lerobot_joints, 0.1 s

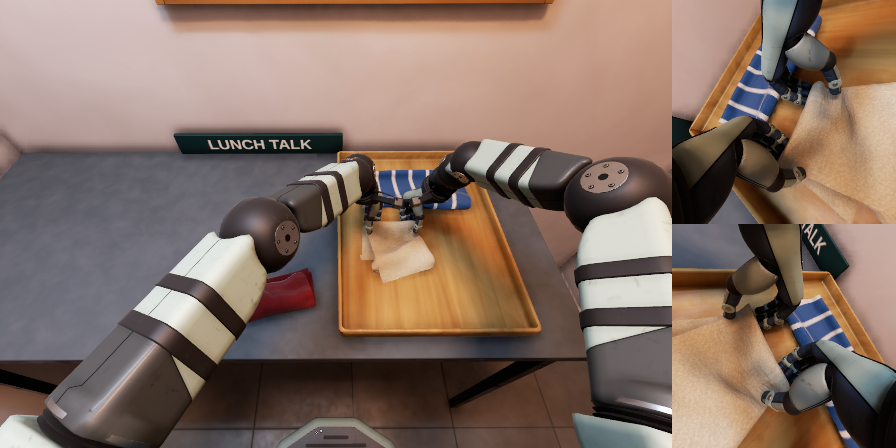R joints 103 21 40 65 30 -25 -51, 595 -184 36, -35 0 -94, 87 37 -32, 31, tips 13 18 105, 18 61 105, 3 61 105, -11 61 102. L joints 94 -23 26 33 23 -39 -17, 593 -91 35, -35 0 -94, -87 37 32, 30, tips 12 -18 104, 18 -60 105, 4 -60 105, -10 -61 102. Torso joints 774. Base. Head 0 53. Camera 128 -1 651, 61 0 -80, 0 -100 0
{"right_j1.pos": 102.7, "right_j2.pos": 20.9, "right_j3.pos": 39.8, "right_j4.pos": 65.2, "right_j5.pos": 29.9, "right_j6.pos": -24.8, "right_j7.pos": -50.7, "right_grip.pos": 38, "right_thumb_x.pos": 12.7, "right_thumb_y.pos": 17.8, "right_thumb_z.pos": 104.7, "right_index_x.pos": 17.6, "right_index_y.pos": 61.0, "right_index_z.pos": 105.1, "right_middle_x.pos": 3.0, "right_middle_y.pos": 61.1, "right_middle_z.pos": 105.3, "right_ring_x.pos": -10.7, "right_ring_y.pos": 60.8, "right_ring_z.pos": 101.9, "left_j1.pos": 93.7, "left_j2.pos": -22.5, "left_j3.pos": 26.2, "left_j4.pos": 33.3, "left_j5.pos": 22.6, "left_j6.pos": -38.6, "left_j7.pos": -16.7, "left_grip.pos": 37, "left_thumb_x.pos": 12.1, "left_thumb_y.pos": -18.1, "left_thumb_z.pos": 104.4, "left_index_x.pos": 17.6, "left_index_y.pos": -60.2, "left_index_z.pos": 105.1, "left_middle_x.pos": 3.6, "left_middle_y.pos": -60.3, "left_middle_z.pos": 105.3, "left_ring_x.pos": -10.4, "left_ring_y.pos": -60.8, "left_ring_z.pos": 102.0, "t1.pos": 773.9, "forward.pos": 0.0, "left.pos": 0.0, "turn_left.pos": 0.0, "pan.pos": -0.1, "tilt.pos": 52.6}

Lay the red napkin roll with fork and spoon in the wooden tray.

{"right_j1.pos": 105.1, "right_j2.pos": 22.9, "right_j3.pos": 40.3, "right_j4.pos": 69.3, "right_j5.pos": 28.4, "right_j6.pos": -19.6, "right_j7.pos": -50.7, "right_grip.pos": 39, "right_thumb_x.pos": 12.6, "right_thumb_y.pos": 17.9, "right_thumb_z.pos": 104.7, "right_index_x.pos": 17.5, "right_index_y.pos": 61.3, "right_index_z.pos": 105.5, "right_middle_x.pos": 2.9, "right_middle_y.pos": 61.8, "right_middle_z.pos": 105.6, "right_ring_x.pos": -10.0, "right_ring_y.pos": 60.3, "right_ring_z.pos": 102.7, "left_j1.pos": 98.3, "left_j2.pos": -20.9, "left_j3.pos": 28.8, "left_j4.pos": 40.9, "left_j5.pos": 23.0, "left_j6.pos": -30.6, "left_j7.pos": -16.9, "left_grip.pos": 37, "left_thumb_x.pos": 12.2, "left_thumb_y.pos": -17.9, "left_thumb_z.pos": 104.4, "left_index_x.pos": 17.5, "left_index_y.pos": -60.3, "left_index_z.pos": 105.1, "left_middle_x.pos": 3.6, "left_middle_y.pos": -60.7, "left_middle_z.pos": 104.7, "left_ring_x.pos": -10.4, "left_ring_y.pos": -60.8, "left_ring_z.pos": 101.9, "t1.pos": 774.1, "forward.pos": 0.0, "left.pos": -0.1, "turn_left.pos": 0.0, "pan.pos": -0.1, "tilt.pos": 52.6}
